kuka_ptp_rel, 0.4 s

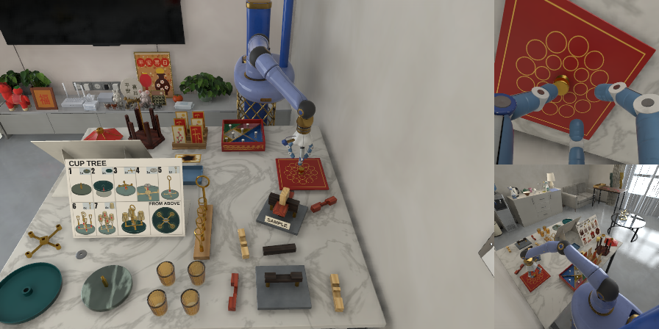R joints 6 75 51 61 125 -66 46, 637 174 83, 0 0 -100, -100 6 0, 48, tips 0 -33 146, 28 16 146, -28 16 147. Torso joints 584. Base. Camera 1806 -69 1027, -77 0 -64, 0 100 0

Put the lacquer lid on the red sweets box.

PTP_REL {A1 -3.63, A2 4.30, A3 -0.28, A4 -8.19, A5 -0.12, A6 -1.41, A7 -2.54}
